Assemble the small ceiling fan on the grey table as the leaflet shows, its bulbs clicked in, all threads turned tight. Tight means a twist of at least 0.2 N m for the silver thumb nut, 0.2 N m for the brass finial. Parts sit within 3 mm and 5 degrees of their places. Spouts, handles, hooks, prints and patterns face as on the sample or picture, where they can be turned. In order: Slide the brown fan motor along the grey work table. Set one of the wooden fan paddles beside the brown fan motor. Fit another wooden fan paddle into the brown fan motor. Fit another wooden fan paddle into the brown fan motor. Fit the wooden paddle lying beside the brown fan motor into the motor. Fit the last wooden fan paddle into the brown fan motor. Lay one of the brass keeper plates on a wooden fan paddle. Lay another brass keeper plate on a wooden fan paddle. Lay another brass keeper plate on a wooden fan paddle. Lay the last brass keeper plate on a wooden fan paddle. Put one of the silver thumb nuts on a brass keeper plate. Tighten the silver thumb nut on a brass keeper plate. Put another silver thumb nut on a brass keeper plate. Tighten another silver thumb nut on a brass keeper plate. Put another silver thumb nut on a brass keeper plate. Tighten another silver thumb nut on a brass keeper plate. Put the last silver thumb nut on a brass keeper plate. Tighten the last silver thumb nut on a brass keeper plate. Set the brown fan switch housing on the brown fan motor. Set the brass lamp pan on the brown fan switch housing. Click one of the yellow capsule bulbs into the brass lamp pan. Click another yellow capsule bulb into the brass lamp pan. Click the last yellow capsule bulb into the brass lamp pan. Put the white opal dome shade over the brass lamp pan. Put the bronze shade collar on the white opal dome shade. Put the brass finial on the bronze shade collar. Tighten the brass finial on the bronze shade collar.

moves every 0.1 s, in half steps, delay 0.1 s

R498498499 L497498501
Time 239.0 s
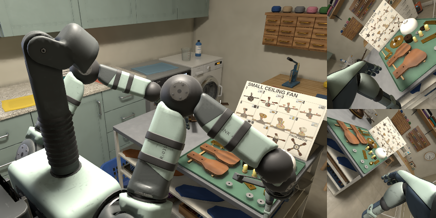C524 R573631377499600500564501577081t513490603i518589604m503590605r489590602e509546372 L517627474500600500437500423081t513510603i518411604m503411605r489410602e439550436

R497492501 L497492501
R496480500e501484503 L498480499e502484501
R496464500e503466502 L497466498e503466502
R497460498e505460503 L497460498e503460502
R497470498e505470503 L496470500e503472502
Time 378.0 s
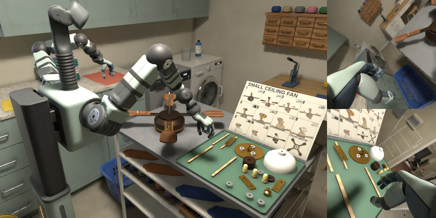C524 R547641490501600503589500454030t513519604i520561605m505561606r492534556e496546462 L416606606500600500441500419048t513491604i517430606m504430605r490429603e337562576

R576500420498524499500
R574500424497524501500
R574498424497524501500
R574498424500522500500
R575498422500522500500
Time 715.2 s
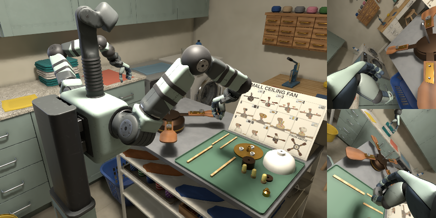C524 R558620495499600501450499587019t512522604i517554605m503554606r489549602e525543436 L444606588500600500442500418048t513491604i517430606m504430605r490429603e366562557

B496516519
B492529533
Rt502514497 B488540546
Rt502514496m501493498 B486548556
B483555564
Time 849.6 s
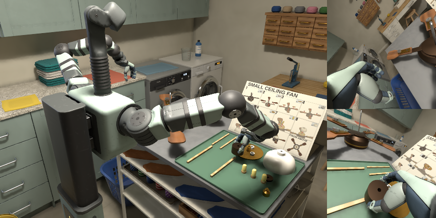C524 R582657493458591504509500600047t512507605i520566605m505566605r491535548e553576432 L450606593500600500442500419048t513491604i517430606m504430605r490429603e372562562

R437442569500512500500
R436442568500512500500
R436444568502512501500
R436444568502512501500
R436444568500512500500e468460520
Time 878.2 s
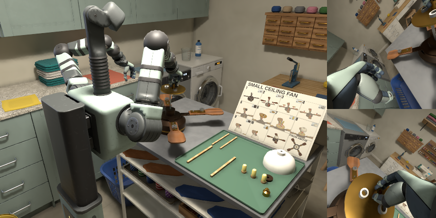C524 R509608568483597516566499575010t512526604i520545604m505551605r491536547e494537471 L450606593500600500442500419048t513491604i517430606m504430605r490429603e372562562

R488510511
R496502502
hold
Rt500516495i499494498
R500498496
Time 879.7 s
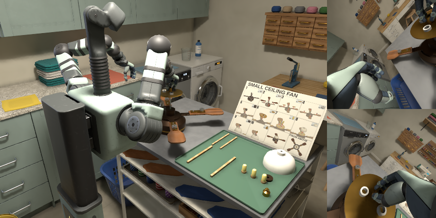C524 R506615571485598515566498575009t513526604i520545605m503550605r491536547e496541478 L450606593500600500442500419048t513491604i517430606m504430605r490429603e372562562

R503512492504478500500t498517494i498496498
R502522494503484502500
R500534496
R499544497500498500500
R499552497
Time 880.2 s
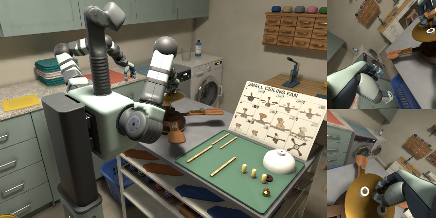C524 R506621570482597515555497584009t512527604i519545605m503551605r491536547e502543477 L450606593500600500442500419048t513491604i517430606m504430605r490429603e372562562

R500558496
R500558496
R500556496
R500542496
R500528496
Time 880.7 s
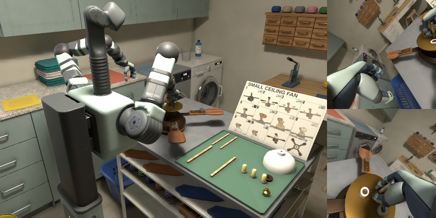C524 R506636570482597515555497584009t512527604i519545605m503551605r491536547e504548483 L450606593500600500442500419048t513491604i517430606m504430605r490429603e372562562

hold
hold
hold
hold
R499484494
R499464494
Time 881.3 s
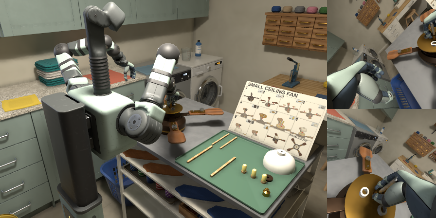C524 R506638570482597516555497584009t512526604i519545605m503551605r491536547e504550484 L450606593500600500442500419048t513491604i517430606m504430605r490429603e372562562

R499446497
R500440496t498516494
R500438496
R500440496
R499442497
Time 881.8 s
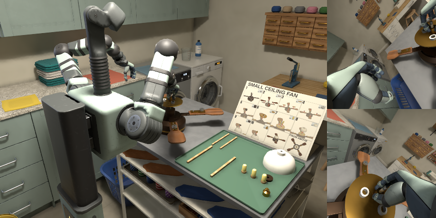C524 R506626570482597515555497584009t511527604i519545605m503551605r491536547e502545479 L450606593500600500442500419048t513491604i517430606m504430605r490429603e372562562

R500444496
R500444496
R503444495i500497499
R512454484
R527468472
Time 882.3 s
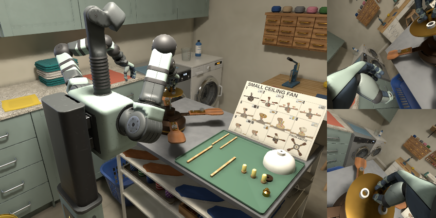C524 R506612570482597515555497584009t510526604i519545604m503551605r491536547e500540474 L450606593500600500442500419048t513491604i517430606m504430605r490429603e372562562

R540482459
R547492452
R548496450
R548498450
R546498453
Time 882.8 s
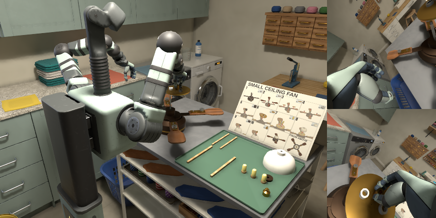C524 R516608561482597515555497584009t510527604i520545604m503551605r491536547e506536465 L450606593500600500442500419048t513491604i517430606m504430605r490429603e372562562

R537498460
R523496474
Rt501516494i499497499m501486493
R499498497
hold
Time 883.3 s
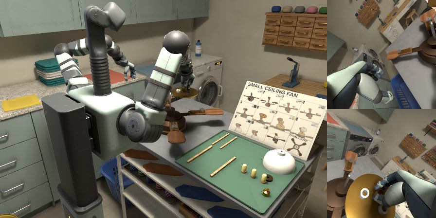C524 R525608553482597515555497584009t510527604i520545605m503551605r491536547e510535458 L450606593500600500442500419048t513491604i517430606m504430605r490429603e372562562

hold
hold
R502498494
hold
hold
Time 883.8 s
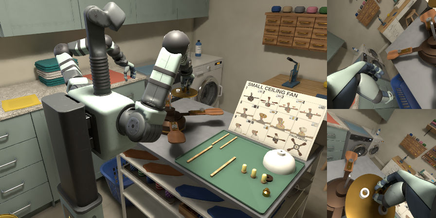C524 R524608553482597515555497584009t511527604i519545605m503551605r491536547e510535458 L450606593500600500442500419048t513491604i517430606m504430605r490429603e372562562

hold
R483498513500502500500
R465498530500506500500
R452498543501508498500
R446498549501510498500
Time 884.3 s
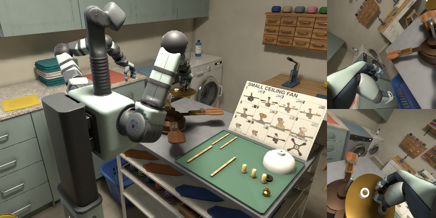C524 R521608556482597515556497582009t511527604i519545605m503551605r491536547e508536461 L450606593500600500442500419048t513491604i517430606m504430605r490429603e372562562

R443498549501510498500
R448500545501510498500
R459506535
R471514524500504500500
R485510509
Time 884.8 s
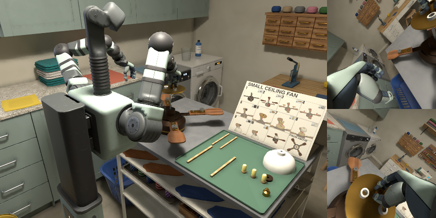C524 R508609569485597517563496578009t511527604i519545605m503551605r491536547e497538473 L450606593500600500442500419048t513491604i517430606m504430605r490429603e372562562

R496502500500502500500
Ri499496498
hold
R500498496
R500508496
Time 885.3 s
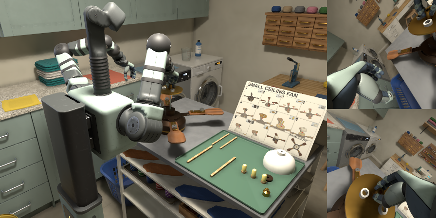C524 R506611571485597517564496577009t511527604i519544604m503551605r491536547e496540475 L450606593500600500442500419048t513491604i517430606m504430605r490429603e372562562

R500516496
R500520496
R500518496
R499510497
R499502497
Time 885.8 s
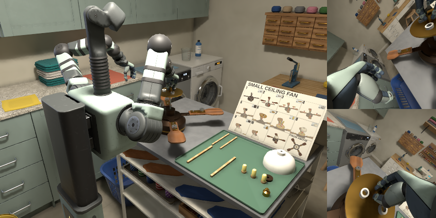C524 R506615570485597517564496577009t511527604i519544604m503551605r491536547e496541476 L450606593500600500442500419048t513491604i517430606m504430605r490429603e372562562

hold
hold
R499510497498500499500
R499524497498500496500e508514517
R499536497498500496500e519520522
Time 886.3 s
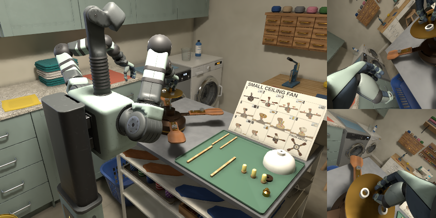C524 R506616570485598516564497577009t511527604i519544604m503551605r491536547e496541477 L450606593500600500442500419048t513491604i517430606m504430605r490429603e372562562

R499542497e519522522
R500552496
R500558496
R500560496
R499558497e516532527
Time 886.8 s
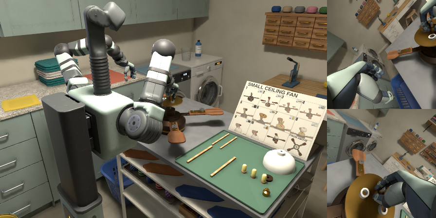C524 R506629570487598515564496577009t511527604i519544604m503551605r491536547e500546482 L450606593500600500442500419048t513491604i517430606m504430605r490429603e372562562

R499544497e519530522
R500528496e518522513
R499512494e509512508
hold
hold
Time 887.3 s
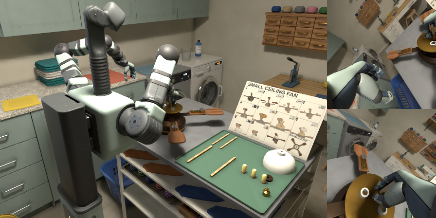C524 R506638571487598516564496577009t511526604i519544604m503551605r491536547e504551486 L450606593500600500442500419048t513491604i517430606m504430605r490429603e372562562

R498508496498500499500
hold
R496508495
R496504495
R496488495
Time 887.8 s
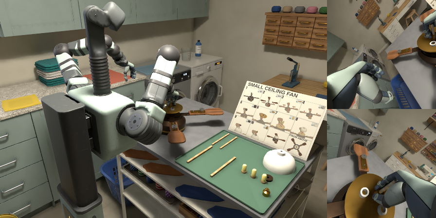C524 R506638571486598516564496577009t512526604i519544604m503550605r491536547e504552486 L450606593500600500442500419048t513491604i517430606m504430605r490429603e372562562

R496466495
R498448496
R499440494
R500442496
R499442497
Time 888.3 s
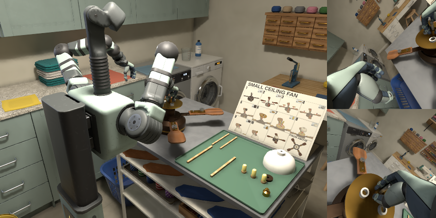C524 R506630570487598515564496577009t511527604i519544604m503551605r491536547e503547483 L450606593500600500442500419048t513491604i517430606m504430605r490429603e372562562

R499440497
R500442496
R500442496
R502444494
R512456481
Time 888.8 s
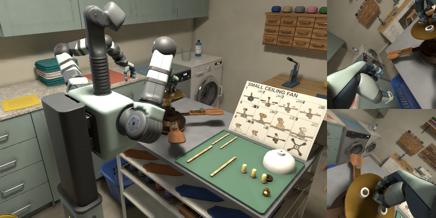C524 R506615571487598515564496577009t511527604i519544604m503551605r491536547e500542477 L450606593500600500442500419048t513491604i517430606m504430605r490429603e372562562

R525468468
R536482454
R543492447
R544498445
R541498446
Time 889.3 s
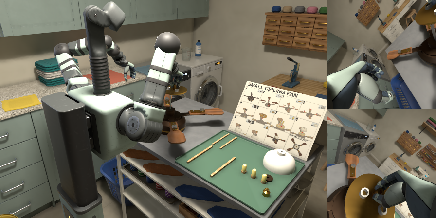C524 R513608563487598515564496577009t511527604i519544604m503551605r491536547e504538468 L450606593500600500442500419048t513491604i517430606m504430605r490429603e372562562

R539498449499500502500
R533496455
R521498471
hold
hold
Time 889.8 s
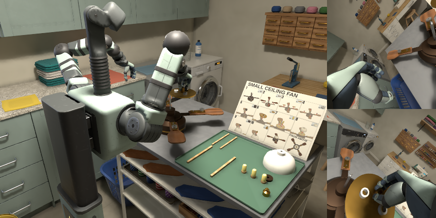C524 R522608551487598515564497577009t511527604i519544604m503551605r491536547e511535458 L450606593500600500442500419048t513491604i517430606m504430605r490429603e372562562

hold
hold
R485498512
R471498531501500498500
R457498546501498498500
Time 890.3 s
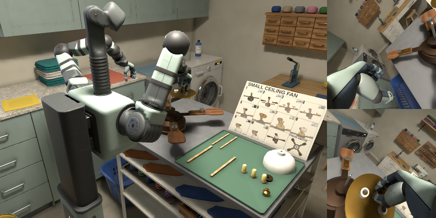C524 R521608553487598515564497577009t511527604i519544604m503551605r491536547e510536459 L450606593500600500442500419048t513491604i517430606m504430605r490429603e372562562

R452500553501498498500
R451500554
R455500549501500498500
R464506539
R475512524
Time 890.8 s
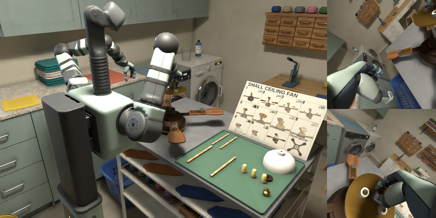C524 R509609567488598515563496577009t511527604i519544604m503551605r491536547e501539472 L450606593500600500442500419048t513491604i517430606m504430605r490429603e372562562

R488510511
hold
R500498496
hold
R500498496
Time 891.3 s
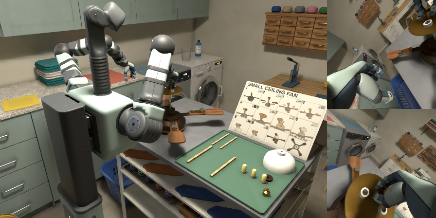C524 R506611571488598515563496577009t511527604i519544604m503551605r491536547e499541476 L450606593500600500442500419048t513491604i517430606m504430605r490429603e372562562

R500506496
R502516494
R503520495
R502518497
hold
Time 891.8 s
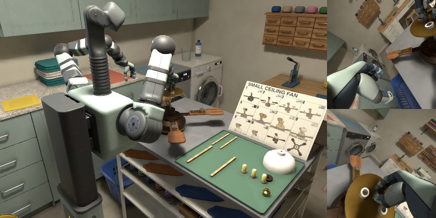C524 R506614570488598515563496577009t511527604i519544604m503551605r491536547e500542477 L450606593500600500442500419048t513491604i517430606m504430605r490429603e372562562

R498504496
hold
hold
R500510496498498499500
R499522497496498495500
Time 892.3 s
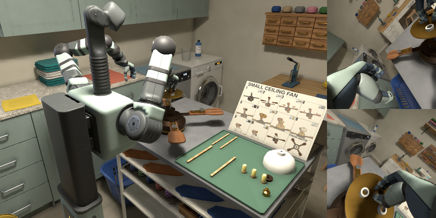C524 R506616570488598515563496577009t511527604i519544604m503551605r491536547e500542477 L450606593500600500442500419048t513491604i517430606m504430605r490429603e372562562

R499536497
R499542497498500499500
R500552496
R500558496
R500562496
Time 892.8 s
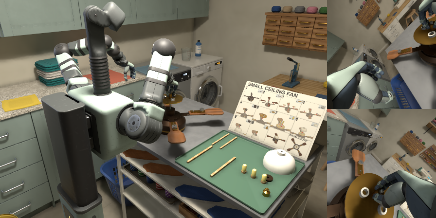C524 R506626570490599513562496578009t511527604i519544604m503551605r491536547e500546482 L450606593500600500442500419048t513491604i517430606m504430605r490429603e372562562

R500558496
R500544496
R500526496
R499514494
hold
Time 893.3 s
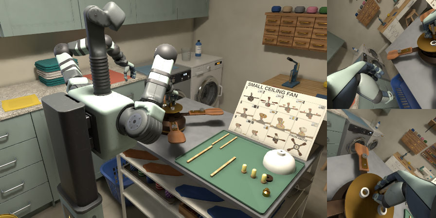C524 R506638571490599514563496578009t511527604i519544604m503551605r491536547e502551486 L450606593500600500442500419048t513491604i517430606m504430605r490429603e372562562

hold
R497492493
R497472493
R499452494
R499440494
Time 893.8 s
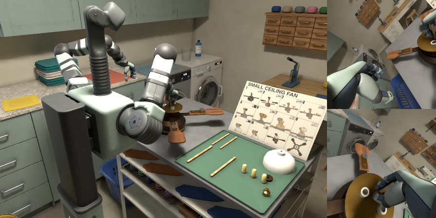C524 R506636570489599513562497578009t511527604i519544604m503551605r491536547e501550486 L450607594500600500442500419048t513491604i517430606m504430605r490429603e372562562

R499438494
R500440496
R500440496
R499442494
R499442494
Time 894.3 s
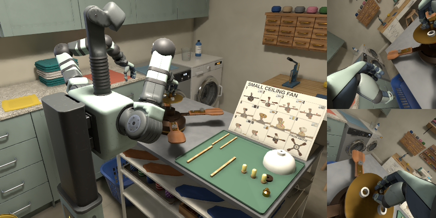C524 R506621570490599513562496578009t511527604i519545604m503551605r491536547e499544480 L450606593500600500442500419048t513491604i517430606m504430605r490429603e372562562

R502444494
R512454481e511488479
R525468468
R538482455
R542492448
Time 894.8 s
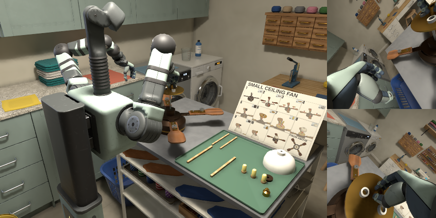C524 R508609567490599513562496578009t511527604i519544604m503551605r491536547e501540474 L450606593500600500442500419048t513491604i517430606m504430605r490429603e372562562

R544496445
R543496447
R539498449t499516495
R535498456
R521498471
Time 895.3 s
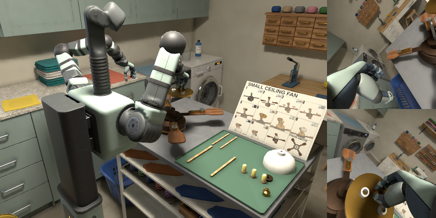C524 R520608555490599513562496578009t511527604i519544604m503551605r491536547e508536462 L450606593500600500442500419048t513491604i517430606m504430605r490429603e372562562

hold
hold
hold
hold
R486496515
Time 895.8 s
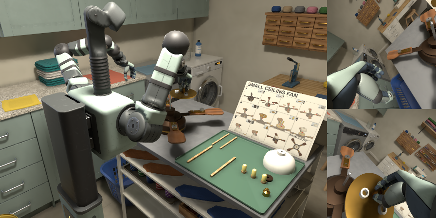C524 R522608551490599513562496578009t511526604i519544604m503551605r491536547e510535459 L450606593500600500442500419048t513491604i517430606m504430605r490429603e372562562

R470496533500502500500
R456498548
R451500554500502500500
R450500556499502502500
R454500551
